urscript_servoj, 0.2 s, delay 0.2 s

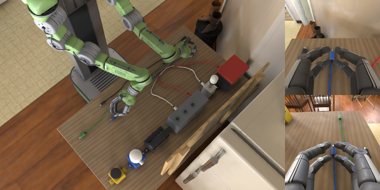R joints -22 -2 67 28 73 140 -43, 516 -223 48, 1 -81 -58, -100 -1 0, 6, tips 18 -11 145, 18 11 145, -18 11 145, -18 -11 145. L joints -3 -11 60 52 85 119 -49, 514 377 48, 3 81 -58, 100 -4 0, 10, tips 18 12 147, 18 -13 146, -18 -13 146, -18 13 147. Torso joints 639. Base. Camera 982 -426 1469, -29 25 -92, 68 74 -2
servoj([-0.3910, -0.0416, 1.1762, 0.4820, 1.2726, 2.4490, -0.7484]) # right
rq_move(243) # right
set_thumb([0.018, -0.011, 0.145]) # right
set_index([0.018, 0.011, 0.145]) # right
set_middle([-0.018, 0.011, 0.145]) # right
set_ring([-0.018, -0.011, 0.145]) # right
servoj([-0.0569, -0.1936, 1.0423, 0.9069, 1.4776, 2.0825, -0.8491]) # left
rq_move(235) # left
set_thumb([0.018, 0.012, 0.147]) # left
set_index([0.018, -0.013, 0.146]) # left
set_middle([-0.018, -0.013, 0.146]) # left
set_ring([-0.018, 0.013, 0.147]) # left
set_torso([0.639])
set_base([0.000, 0.000, 0.0000])

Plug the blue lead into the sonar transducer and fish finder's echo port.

servoj([-0.3881, -0.0417, 1.1229, 0.5089, 1.3110, 2.4028, -0.7014]) # right
rq_move(239) # right
set_thumb([0.018, -0.012, 0.147]) # right
set_index([0.018, 0.012, 0.147]) # right
set_middle([-0.018, 0.012, 0.147]) # right
set_ring([-0.018, -0.012, 0.147]) # right
servoj([-0.0500, -0.2115, 1.0068, 0.9300, 1.5260, 2.0091, -0.8080]) # left
rq_move(239) # left
set_thumb([0.018, 0.011, 0.146]) # left
set_index([0.018, -0.012, 0.147]) # left
set_middle([-0.018, -0.011, 0.147]) # left
set_ring([-0.018, 0.012, 0.147]) # left
set_base([0.000, 0.000, -0.0002])
